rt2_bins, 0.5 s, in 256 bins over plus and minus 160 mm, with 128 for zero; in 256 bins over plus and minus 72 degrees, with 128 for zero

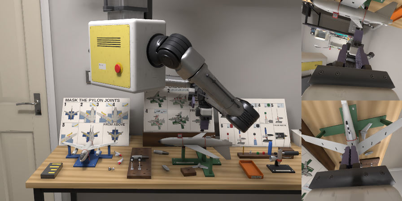R 409 -118 195, -2 1 -100, -70 -72 1, 2. L 486 -10 280, -64 -53 -55, 67 -73 -8, 27. Base. Camera -791 -967 643, 68 70 -21, 72 -69 0

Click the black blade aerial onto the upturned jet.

0 128 128 107 128 128 128 254 128 128 128 128 128 128 182 128 128 128
